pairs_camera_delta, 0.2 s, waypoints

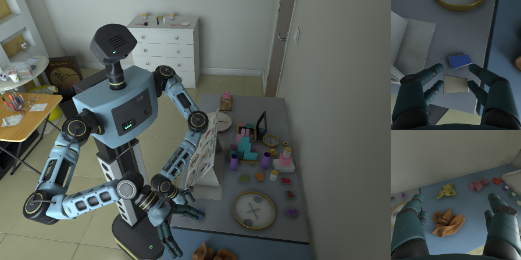R -24 305 788, 74 66 7, -47 60 -65, 112, tips 19 -66 131, 19 66 131, -19 66 131, -19 -66 131. L -25 357 1233, 53 61 59, 7 66 -75, 44, tips 19 30 131, 19 -30 131, -19 -31 132, -19 31 132. Base. Camera 1926, -3 -75 -66

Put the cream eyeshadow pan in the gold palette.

R: position x=+0 y=+0 z=+0 rotation rx=+0.0 ry=-0.3 rz=+0.2 thumb thumb_x=+0 thumb_y=+0 thumb_z=+0 index index_x=+0 index_y=+0 index_z=+0 middle middle_x=+0 middle_y=+0 middle_z=+0 ring ring_x=+0 ring_y=+0 ring_z=+0 | L: position x=+44 y=-61 z=-72 rotation rx=-0.3 ry=-7.6 rz=-6.6 grip=+1 thumb thumb_x=+0 thumb_y=+0 thumb_z=+0 index index_x=+0 index_y=+0 index_z=+0 middle middle_x=+0 middle_y=+3 middle_z=-1 ring ring_x=+0 ring_y=-6 ring_z=-1 | base forward=+0 left=-1 turn_left=+0.0
